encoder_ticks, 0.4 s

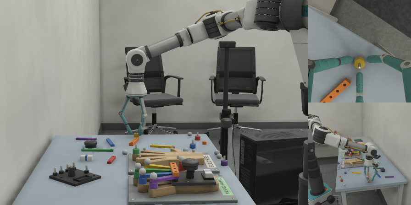R joints 104 112 -123 80 -92 69 4, 218 -711 23, 0 0 -100, -83 56 0, 33, tips 0 -23 199, 20 11 200, -20 12 200. Torso joints 385. Base. Camera 1352 867 458, -60 -78 -16, -79 61 0
3236,3321,646,2960,1003,2828,2093,33,0,-23,199,20,11,200,-20,12,200,385,0,0,2048

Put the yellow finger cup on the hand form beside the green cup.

3246,3315,619,2951,1007,2809,2091,30,0,-21,199,17,9,200,-17,10,200,386,0,0,2048
